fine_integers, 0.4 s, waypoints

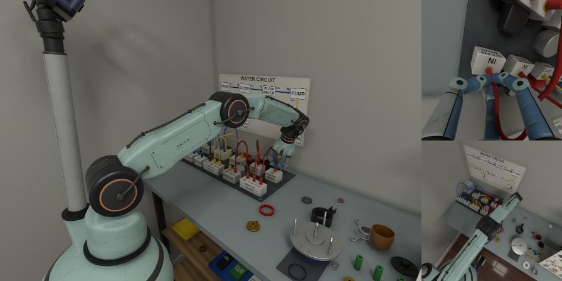R 668 -27 86, 7 34 -94, 17 92 35, 2, tips 0 -9 144, 8 3 146, -9 5 146. Base. Camera -153 -513 590, 61 70 -38, 74 -67 -5
66849,-2747,8554,2869,30375,5394,241,0,-870,14436,805,299,14616,-903,503,14638,0,0,0

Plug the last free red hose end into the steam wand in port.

66898,-2567,6646,2897,30445,5406,1230,0,612,13594,-1583,-932,12905,1629,-919,12828,5,5,1
